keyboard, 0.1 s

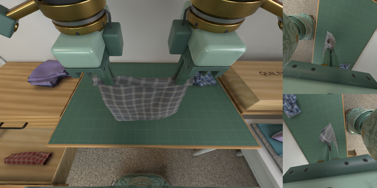R 88 164 179, -1 98 18, 0 18 -98, 8. L -75 167 178, 0 99 17, 0 -17 99, 3. Base. Head 0 52. Camera 1281, 0 78 62, 100 0 0

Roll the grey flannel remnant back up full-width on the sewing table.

R> x2 L> x3
